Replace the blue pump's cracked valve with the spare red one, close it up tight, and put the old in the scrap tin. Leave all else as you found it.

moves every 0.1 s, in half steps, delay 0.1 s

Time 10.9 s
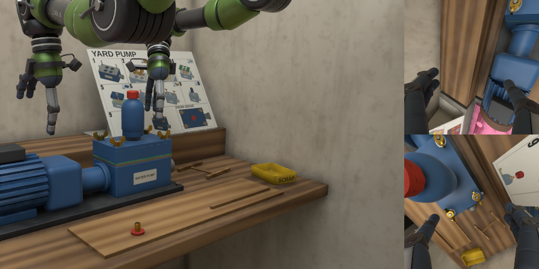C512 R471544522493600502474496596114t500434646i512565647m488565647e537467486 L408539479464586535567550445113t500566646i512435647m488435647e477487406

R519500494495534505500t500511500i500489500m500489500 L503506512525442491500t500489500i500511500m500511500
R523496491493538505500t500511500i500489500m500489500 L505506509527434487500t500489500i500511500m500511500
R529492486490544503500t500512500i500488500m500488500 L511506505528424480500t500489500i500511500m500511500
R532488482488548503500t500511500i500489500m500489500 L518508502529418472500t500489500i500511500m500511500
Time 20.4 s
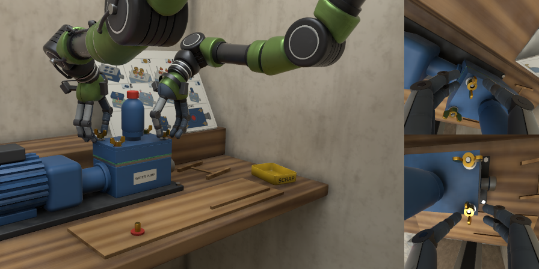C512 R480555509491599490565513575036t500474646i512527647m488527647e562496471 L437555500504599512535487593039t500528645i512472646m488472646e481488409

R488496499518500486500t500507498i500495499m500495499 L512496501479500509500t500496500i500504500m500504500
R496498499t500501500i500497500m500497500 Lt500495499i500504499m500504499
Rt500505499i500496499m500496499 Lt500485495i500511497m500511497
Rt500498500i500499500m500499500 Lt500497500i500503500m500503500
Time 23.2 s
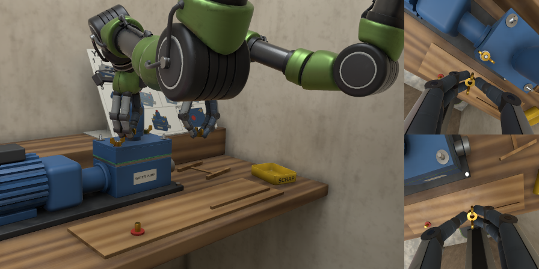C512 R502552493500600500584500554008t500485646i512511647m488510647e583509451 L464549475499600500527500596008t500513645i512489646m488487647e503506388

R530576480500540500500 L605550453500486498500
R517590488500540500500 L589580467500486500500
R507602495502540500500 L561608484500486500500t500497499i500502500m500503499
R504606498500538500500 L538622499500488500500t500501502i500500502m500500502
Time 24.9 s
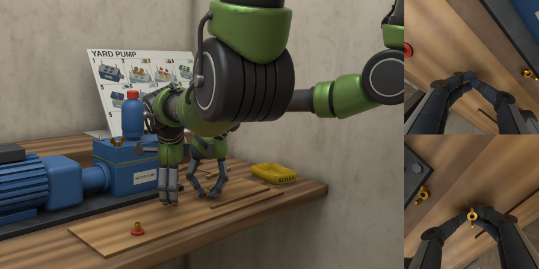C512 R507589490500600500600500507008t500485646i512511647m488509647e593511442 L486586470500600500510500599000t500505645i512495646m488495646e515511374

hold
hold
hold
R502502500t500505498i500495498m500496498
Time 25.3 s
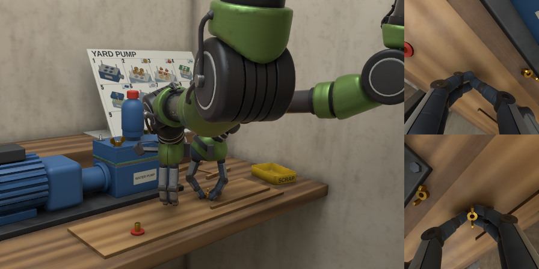C512 R507589490500600500600500508008t500486645i512511647m488510647e593511442 L486586470500600500510500599000t500505645i512496646m488496646e515511374

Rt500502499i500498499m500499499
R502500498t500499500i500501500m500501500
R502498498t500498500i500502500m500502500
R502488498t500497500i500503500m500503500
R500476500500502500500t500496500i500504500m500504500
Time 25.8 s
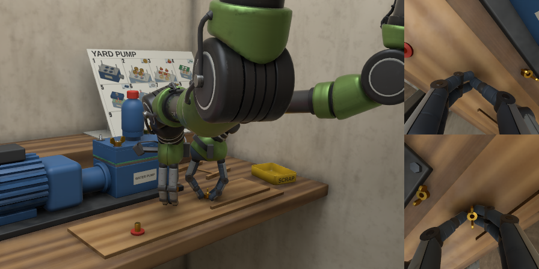C512 R507589490500600500600500508011t500484645i512513647m488511647e593511442 L486586470500600500510500599000t500505645i512496646m488496646e515511374

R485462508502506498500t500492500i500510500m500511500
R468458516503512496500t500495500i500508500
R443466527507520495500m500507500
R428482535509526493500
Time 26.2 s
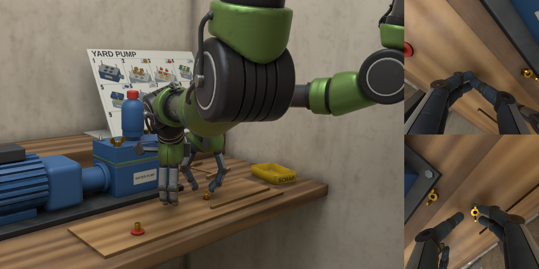C512 R504584492501600501600499503026t500477645i512521647m488521647e592511443 L486586470500600500510500599000t500505645i512496646m488496646e515511374

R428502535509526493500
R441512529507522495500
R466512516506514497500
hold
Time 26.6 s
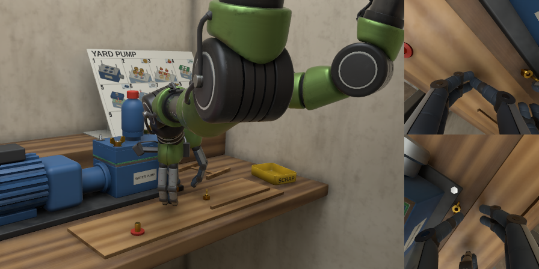C512 R492584498506600505599495488028t500477645i512522647m488522647e580509449 L486586470500600500510500599000t500505645i512496646m488496646e515511374

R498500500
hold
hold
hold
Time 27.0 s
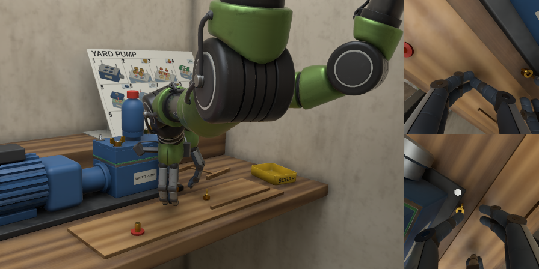C512 R491584498506600506599495486028t500477645i512522647m488522647e578508450 L486586470500600500510500599000t500505645i512496646m488496646e516511373

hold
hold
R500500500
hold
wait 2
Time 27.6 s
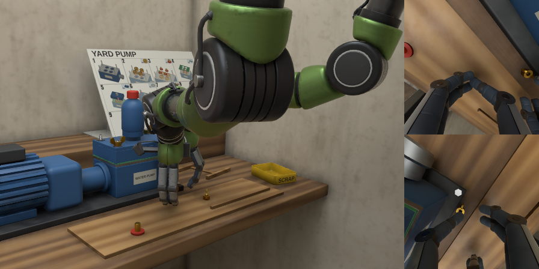C512 R491585498506600506599495486028t500477645i512522647m488522647e578508450 L486586470500600500510500599000t500505645i512496646m488496646e515511373

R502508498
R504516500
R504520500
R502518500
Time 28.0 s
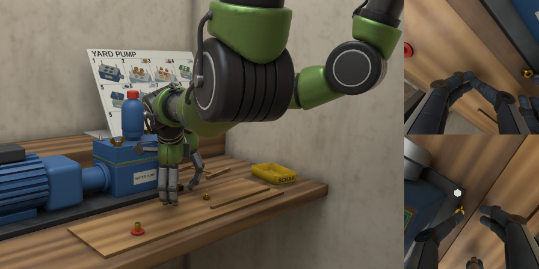C512 R491586499506600506599495487028t500477645i512522647m488522647e578508450 L486586470500600500510500599000t500505645i512496646m488496646e516511374

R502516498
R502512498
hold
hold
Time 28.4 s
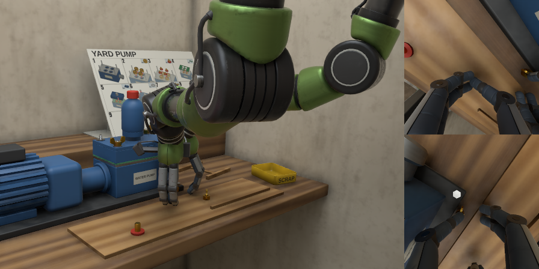C512 R491589499506600506599495486027t500478645i512522647m488522647e577508451 L486586470500600500510500599000t500505645i512496646m488496646e516511374

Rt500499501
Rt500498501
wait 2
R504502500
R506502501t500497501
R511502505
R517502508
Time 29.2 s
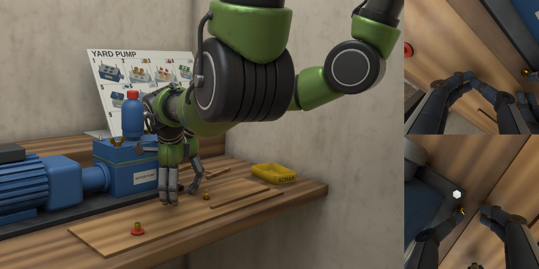C512 R491589499506600506599495487027t500478645i512522647m488522647e577508451 L486586470500600500510500599000t500505645i512496646m488496646e515511374

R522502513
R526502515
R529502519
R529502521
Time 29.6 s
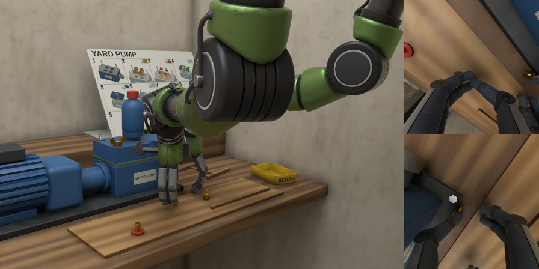C512 R494589501505600506599495487030t500475646i512522647m488522647e579508451 L486586470500600500510500599000t500505645i512496646m488496646e515511374

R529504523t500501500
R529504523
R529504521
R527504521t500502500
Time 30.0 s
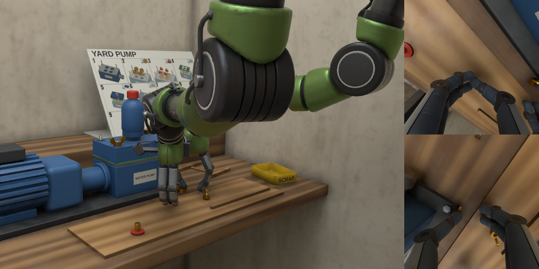C512 R498588504505600506599496487030t500475646i512522647m488522647e581509451 L486586470500600500510500599000t500505645i512496646m488496646e515511374

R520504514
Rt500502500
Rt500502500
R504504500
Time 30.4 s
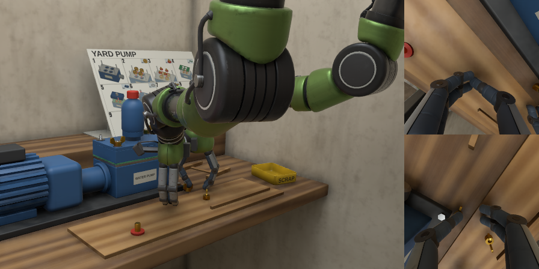C512 R501588507505600506599496487029t500476646i512522647m488522647e582509451 L486586470500600500510500599000t500505645i512496646m488496646e515511374

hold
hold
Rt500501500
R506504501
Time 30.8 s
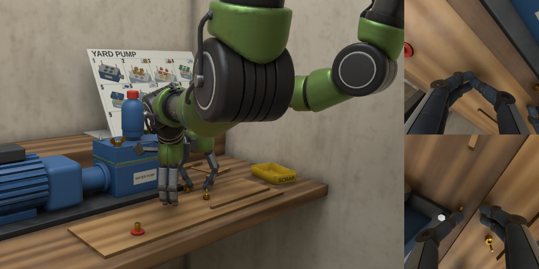C512 R501588507505600506599496487028t500477646i512522647m488522647e582509451 L486586470500600500510500599000t500505645i512496646m488496646e515511374

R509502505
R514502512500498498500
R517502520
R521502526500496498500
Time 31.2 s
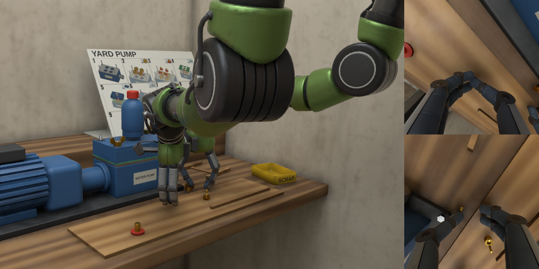C512 R502588508505600506599495487027t500478646i512522647m488522647e582509451 L486586470500600500510500599000t500505645i512496646m488496646e515511374

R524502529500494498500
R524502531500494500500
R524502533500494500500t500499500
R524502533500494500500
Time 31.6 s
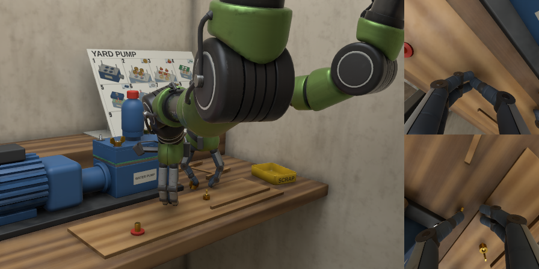C512 R505588513505600506599495490027t500478645i512522647m488522647e582509453 L486586470500600500510500599000t500505645i512496646m488496646e515511374

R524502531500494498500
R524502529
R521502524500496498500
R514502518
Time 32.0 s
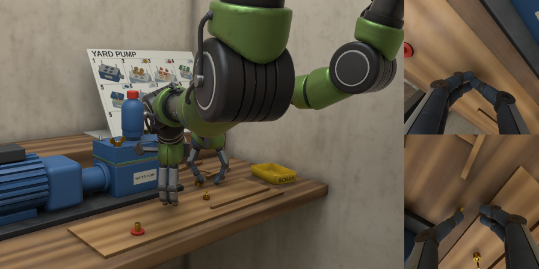C512 R509589518505600506600495493028t500477645i512522647m488522647e582508455 L486586470500600500510500599000t500505645i512496646m488496646e515511374

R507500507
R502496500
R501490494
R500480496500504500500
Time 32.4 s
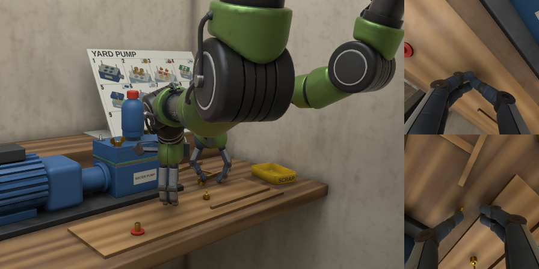C512 R510588521505600506600495495028t500477645i512522647m488522647e582508456 L486586470500600500510500599000t500505645i512496646m488496646e515511374

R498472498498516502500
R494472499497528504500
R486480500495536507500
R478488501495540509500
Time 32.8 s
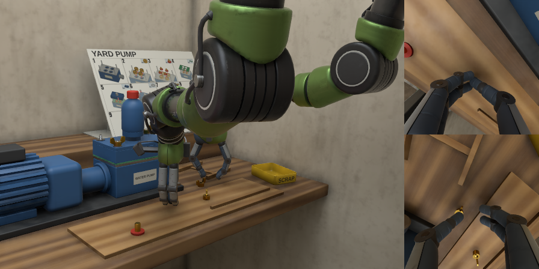C512 R509585520505600505599496487028t500477645i512522647m488522647e583508455 L486586470500600500510500599000t500505645i512496646m488496646e516511373

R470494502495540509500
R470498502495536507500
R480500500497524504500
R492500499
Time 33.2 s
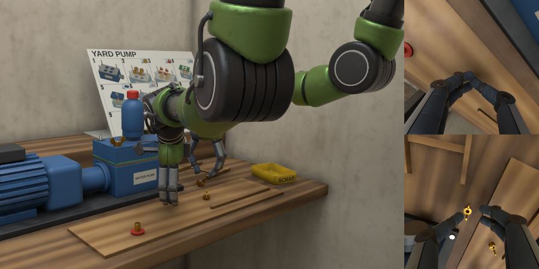C512 R505584521501600501593500464028t500477645i512522647m488522647e582508455 L486586470500600500510500599000t500505645i512496646m488496646e516511374

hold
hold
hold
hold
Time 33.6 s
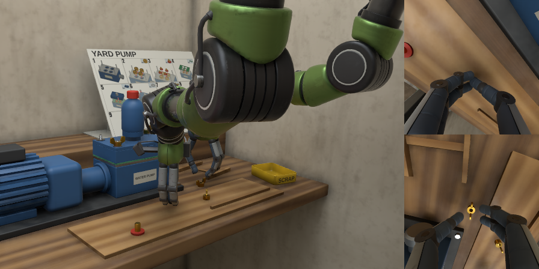C512 R504584521500600500591500459028t500477645i512522647m488522647e581508455 L486586470500600500510500599000t500505645i512496646m488496646e516511373

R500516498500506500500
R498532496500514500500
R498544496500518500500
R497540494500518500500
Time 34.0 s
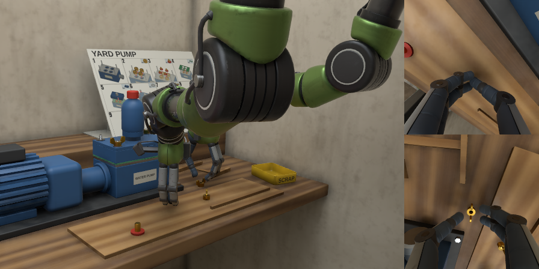C512 R503587520500600500589500455028t500477645i512522647m488522647e580508456 L486586470500600500510500599000t500505645i512496646m488496646e516511373

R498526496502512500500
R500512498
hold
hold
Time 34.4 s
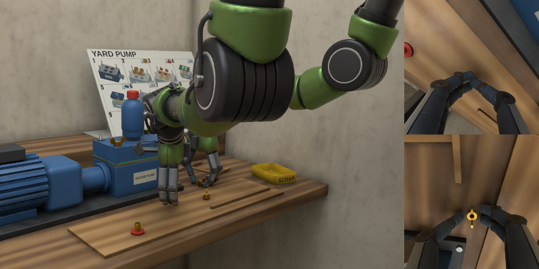C512 R503591520500600500586500449028t500477645i512522647m488522647e579507456 L486586470500600500510500599000t500505645i512496646m488496646e516511373

R502502498
Rt500504500i500496500m500496500
R502500498500498500500t500505500i500495500m500495500 Lt500506501i500494501m500494501
R502500498500496500500 Lt500518501i500481501m500481501
R504500498500498500500t500505500i500495500m500495500 Lt500526501i500476501m500476501
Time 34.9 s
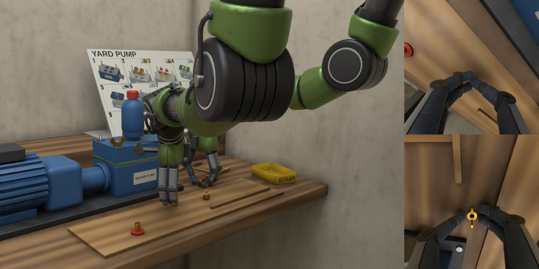C512 R503591520500600500586500449022t500480645i512519647m488519647e579507456 L486586470500600500510500599000t500508645i512494646m488493646e515511374

R504500498500502500500t500505500i500495500m500495500 Lt500523500i500479500m500479500
Rt500505500i500495500m500495500 Li500485499m500485499
Rt500505500i500495500m500495500
R502500500t500505500i500495500m500495500
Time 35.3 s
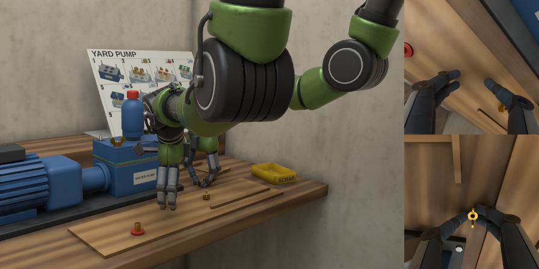C512 R503591520500600500586500449012t500485646i512514647m488514647e579507456 L486586470500600500510500599045t500532646i512470647m488470647e516511374

Rt500499500i500498500m500500499 Lt500501500i500498500m500498500
Rt500503499i500498499m500497499
Rt500504498i500497498
Rt500505498m500496499
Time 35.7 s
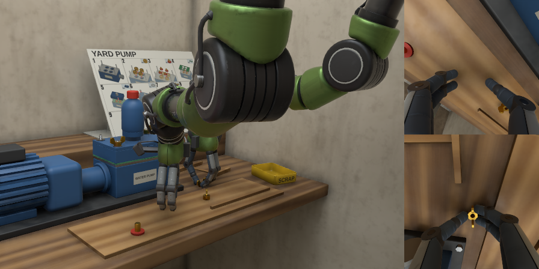C512 R503591520500600500586500449010t500485646i512512647m488513647e579507456 L486586470500600500510500599049t500534646i512467646m488467646e515511373

L500494498500502500500
R502498498 L493470493504510498500
L486440488508518497500
R502496498 L478412483509526495500
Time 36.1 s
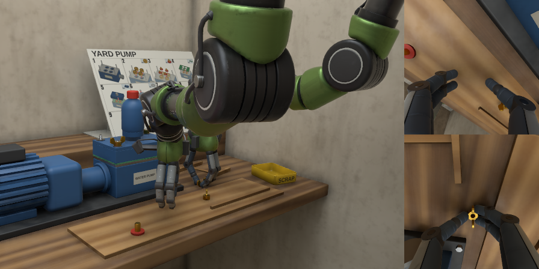C512 R503591520500600500586500449009t500486645i512512646m488513647e579507456 L485583469501600501513499599049t500534646i512467646m488467646e516511373

R502494498 L475398479511530495500
R503482496500498500500 L471392479511534493500
R507470491500492500500 L471392479511534493500
R516456482500480500500 L464394484511536493500
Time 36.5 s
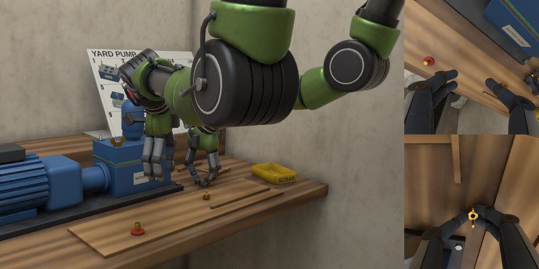C512 R503590520500600500586500450009t500486645i512512646m488513647e579508456 L481566466505600508531491595049t500534646i512467646m488467646e516511370

R525450471500466500500 L456398489513536492500
R525452461500458500500 L442410501513538492500
R520462453500456500500 L431428511513540492500
R512474450498456500500 L417450526513540492500
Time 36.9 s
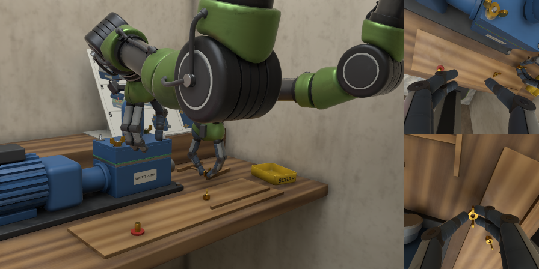C512 R507582515500600501595500467009t500486645i512512646m488513647e585509451 L473549465512598514550482584049t500534646i512467646m488467646e511510373

R506484449498456500500 L406468536513538492500
R502490447498454500500 L401484547513536492500
R499492446500454500500 L407494548511534493500
R499494444500454500500 L437510546509526495500
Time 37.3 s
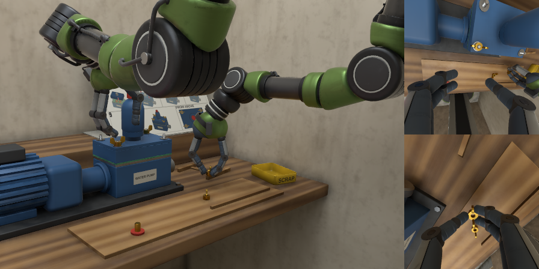C512 R508579506500600500600500494009t500486645i512512646m488513647e589511448 L457544472520596518567473569049t500534646i512467646m488467646e496505386

R499494444500456500500 L472522538506518497500
R497494444498456500500 L499520524
R493494446498456500500 L505510511502504502500
R488496449498456500500
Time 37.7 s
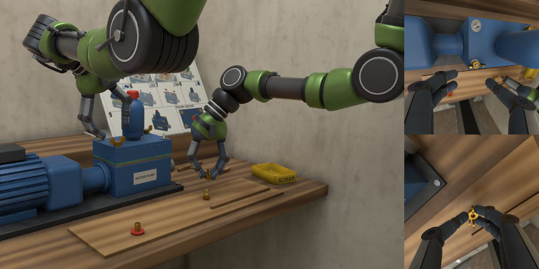C512 R507578496500600500598500521009t500486645i512512646m488513647e591511445 L451547479524595519574469560049t500534646i512467646m488467646e486498395

R482498450500456500500
R478498450500456500500
R472498449500454500500
R468500452498454500500
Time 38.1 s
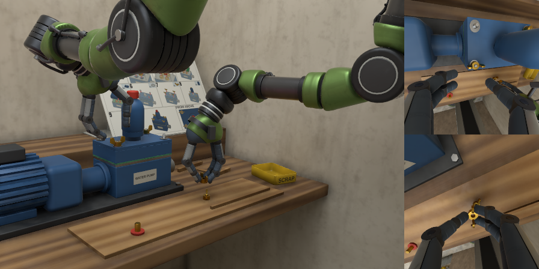C512 R504578488500600501588500547009t500486645i512512646m488513647e589511445 L451547479524595520574469560049t500534646i512467646m488467646e486498396

R464502452498456500500 L502498498
R462502454498456500500
R458502455500456500500
R458502455500456500500
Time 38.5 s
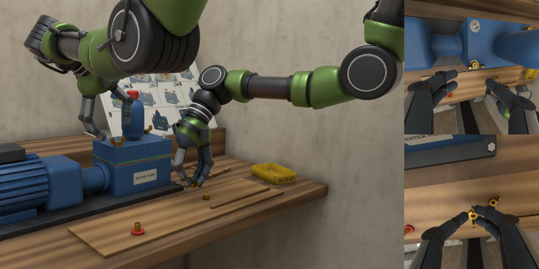C512 R497579479500600500572500569009t500486645i512512646m488513647e584510447 L451547479524595520574469560049t500534646i512467646m488467646e486498396

R458502455500456500500
R461506461500456500500
R465512464498456500500
R474522471498456500500
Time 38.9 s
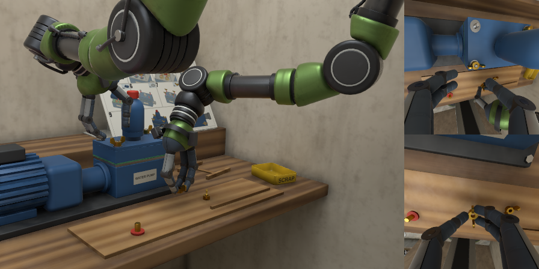C512 R489580472500600501551499586009t500486645i512512646m488513647e576508449 L451547479524595520574469560049t500534646i512467646m488467646e486498396

R481530478498456500500
R490536487500464500500
R495536493500472500500
R500532498
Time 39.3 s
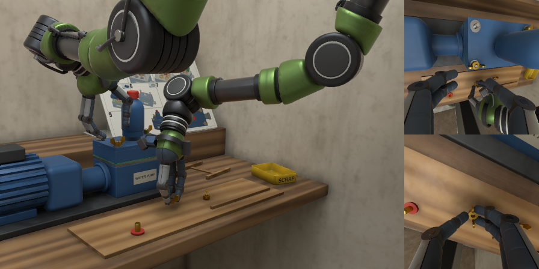C512 R486585469500600500529500596009t500486645i512512646m488513647e567505452 L451547479524595520574469560049t500534646i512467646m488467646e486498396

R502526500
R504516500
hold
R502502500
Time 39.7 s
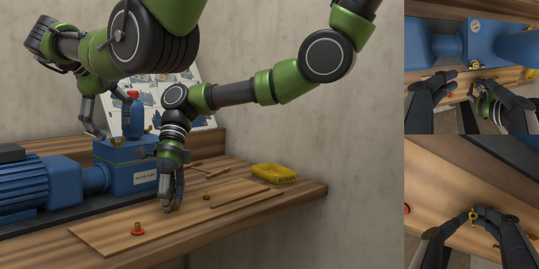C512 R486589469500600500524500597009t500486645i512512646m488512647e564503453 L451547479524595520574469560049t500534646i512467646m488467646e486498396

hold
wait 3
R502500500t500502500i500499500m500498500
Rt500500501i500499500m500499500
Rt500498500i500502500m500502500
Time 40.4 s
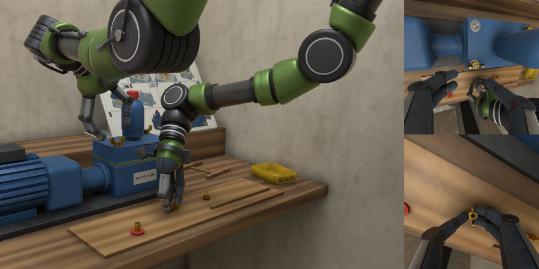C512 R486589469500600500524500597009t500486645i512512646m488512647e564503453 L451547479524595520574469560049t500534646i512467646m488467646e486498396

R502498500t500497500i500503500m500503500
R502490498t500495500i500504500m500504500
R504476500t500491500i500509500m500509500
R506452503500504502500t500484500i500516500m500516500
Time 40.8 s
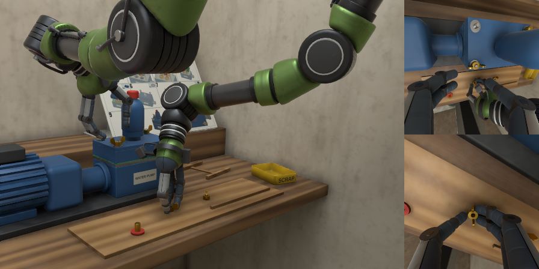C512 R486589469500600500524500597016t500483645i512516647m488516647e564503453 L451547479524595520574469560049t500534646i512467646m488467646e486498396

R511428509498508502500t500485500i500516500m500516500
R525408519494520503500
R534392532490528503500
R541386539489536505500t500498500
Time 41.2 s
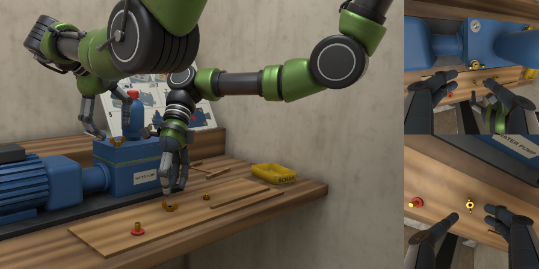C512 R488576471499600498531502595047t500467646i512531647m488532647e570506451 L451547479524595520574469560049t500534646i512467646m488467646e486498395

R542384543489538505500
R536390550489540505500
R530400561487540506500
R517422568487542506500
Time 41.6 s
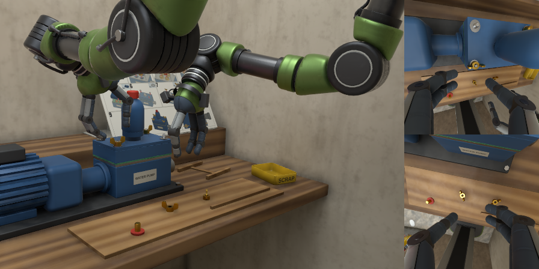C512 R494556479494599492552510585050t500466646i512533647m488533647e579508450 L451547479524595520574469560049t500534646i512467646m488467646e486498396

R505444572489542507500
R493464575491542509500
R486476578493542509500
R480488583493542509500
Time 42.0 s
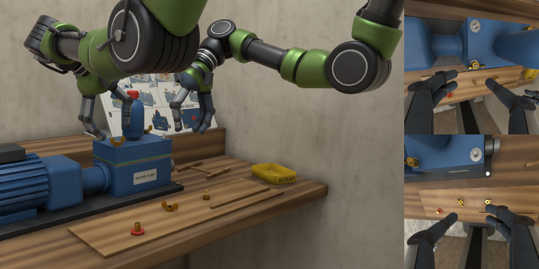C512 R495547492486598488571519568050t500466646i512533647m488533647e580508454 L451547479524595520574469560049t500534646i512467646m488467646e486498396

R475496588493542511500
R471500590493544511500
R469500591493542511500
R458500586495538511500
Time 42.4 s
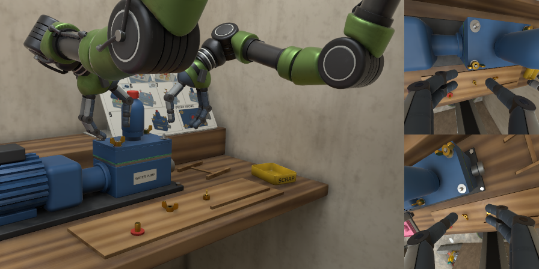C512 R490546507477597487584526547050t500466646i512533647m488533647e578506460 L451547479524595520574469560049t500534646i512467646m488467646e486498396

R446502583497530508500
R423504574499520506500
R408508568 L500502498
R410520553 L500520500
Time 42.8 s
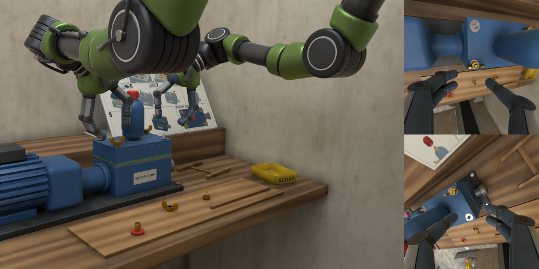C512 R479547522471595489590531531050t500466646i512533647m488533647e572502468 L451547479524595520574469560049t500534646i512467646m488467646e486498395

R426534539502500500500 L500542500
R456550520 L500554500
R481554506 L502552498
R498540498 L502534498
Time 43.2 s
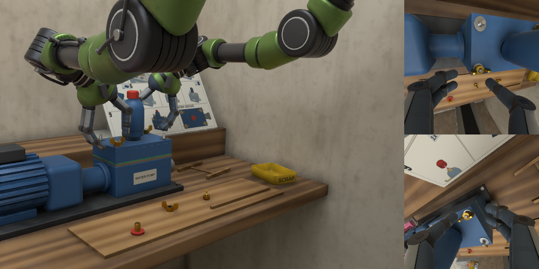C512 R467554529471595489590531531050t500466646i512533647m488533647e560492479 L451554479524595519574469560049t500534646i512467646m488467646e486498396

L504514498500500500500
L502502498
R502500498
hold
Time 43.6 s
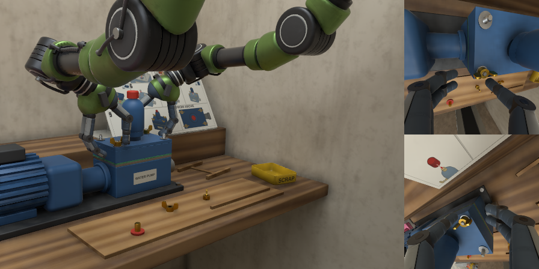C512 R467558529471595490590531531050t500466646i512533647m488533647e559491479 L451558479524595519574469560049t500534646i512467646m488467646e485497396

hold
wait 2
R504496498
hold
hold
